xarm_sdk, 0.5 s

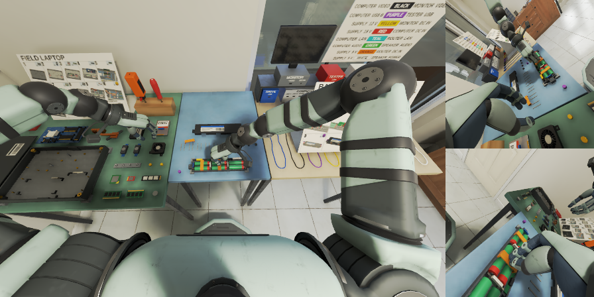R 403 15 44, 0 0 -100, -4 100 0, 0, tips 12 35 104, 20 41 105, 5 41 105, -8 34 52. L 448 277 165, -1 -1 -100, -33 94 0, 24, tips 13 -21 104, 20 -58 105, 5 -57 105, -8 -34 55. Base. Head 0 58. Camera 123 2 609, 53 0 -85, 0 -100 0
right.set_servo_cartesian([403.2, 15.0, 43.8, 179.8, 0.2, -178.0])
right.set_gripper_position(0)
right.move_thumb(12.3, 34.7, 104.3)
right.move_index(19.8, 40.7, 105.1)
right.move_middle(5.0, 41.3, 105.1)
right.move_ring(-8.2, 34.0, 52.0)
left.set_servo_cartesian([448.2, 277.0, 165.0, -179.8, -0.4, -160.5])
left.set_gripper_position(255)
left.move_thumb(12.8, -20.8, 104.3)
left.move_index(19.8, -57.7, 105.2)
left.move_middle(5.4, -57.4, 105.0)
left.move_ring(-8.4, -33.8, 55.4)
base.move(0.0, 0.0, 0.0)
head.move(-0.1, 58.1)

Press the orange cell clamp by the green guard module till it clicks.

right.set_servo_cartesian([403.3, 15.1, 32.2, 179.8, 0.2, -177.9])
right.set_gripper_position(5)
right.move_thumb(12.7, 39.9, 102.7)
right.move_index(18.7, 37.4, 104.0)
right.move_middle(5.0, 37.1, 103.9)
right.move_ring(-8.2, 35.0, 49.3)
left.set_servo_cartesian([448.0, 276.9, 165.1, -179.7, -0.4, -160.4])
left.move_thumb(12.8, -21.5, 104.7)
left.move_index(19.7, -58.0, 105.7)
left.move_middle(5.0, -57.0, 105.4)
left.move_ring(-8.4, -33.7, 55.3)
